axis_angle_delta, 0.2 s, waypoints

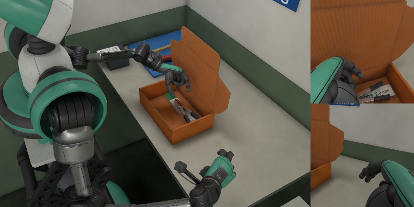R 389 -377 141, 29 61 -74, 90 9 42, 66, tips 15 6 124, 24 87 126, 6 88 125, -10 40 66, -22 39 60. L 482 -22 138, 1 -57 -82, -100 -1 0, 35, tips 15 -13 125, 16 -82 126, 6 -43 81, -10 -40 66, -21 -39 59. Base. Camera -45 -823 957, 34 65 -68, 88 -47 -1

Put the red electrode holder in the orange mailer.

right position: 0.0 0.0 0.0; gripper: 6.6; thumb: 0.0 0.0 0.0; index: 0.0 0.0 0.0; middle: 0.0 0.0 0.0; ring: -0.1 0.0 0.0; little: 0.1 -0.1 0.0
left position: 0.0 0.0 0.0; gripper: 9.6; thumb: 0.0 2.5 -0.2; index: 0.8 -2.3 -0.2; middle: 0.1 -5.8 4.5; ring: 0.0 0.0 0.0; little: 0.1 0.0 0.0
base: 0.0 0.0 0.0
